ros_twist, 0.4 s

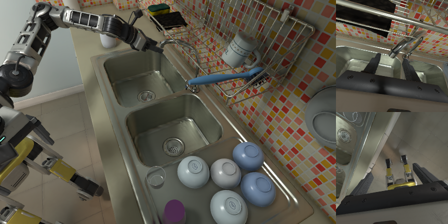R 341 12 1151, 0 0 -100, 0 -100 0, 110. L 382 638 1090, 58 58 -58, 71 -71 0, 60. Camera 688 -42 1524, -23 60 -76, 94 35 -1

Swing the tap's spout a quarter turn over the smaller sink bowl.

right_twist: {linear: {x: 0.000, y: 0.000, z: 0.000}, angular: {x: 0.00, y: 0.00, z: 0.00}}
right_gripper: {position: 0.110}
left_twist: {linear: {x: 0.063, y: -0.106, z: -0.002}, angular: {x: 0.00, y: 0.00, z: 0.00}}
left_gripper: {position: 0.060}
